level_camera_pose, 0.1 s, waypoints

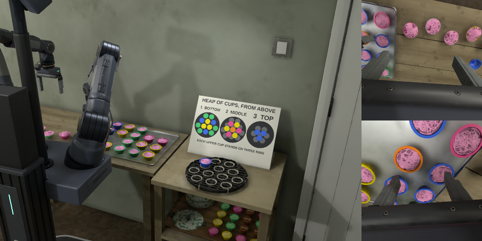R -443 804 1731, -2 99 17, -99 1 -17, 76. L -663 614 1746, 0 100 0, -95 0 30, 110. Base. Camera 1644, 1 41 91, 100 -2 0
R389701683498599517401501483076 L334653687500600500405500530110 B500500500

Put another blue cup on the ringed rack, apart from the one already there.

R377706689496599517403500477076
